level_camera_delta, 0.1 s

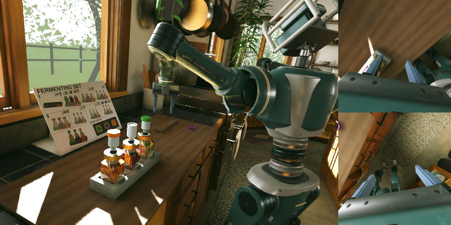R 517 223 1172, 0 100 0, 90 0 43, 110. L 2 262 919, 1 100 -1, 100 -1 6, 62. Base. Camera 476, 3 28 96, 99 -11 0

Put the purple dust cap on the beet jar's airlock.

R500500500500500500500 L524518544501499500500 B500500500
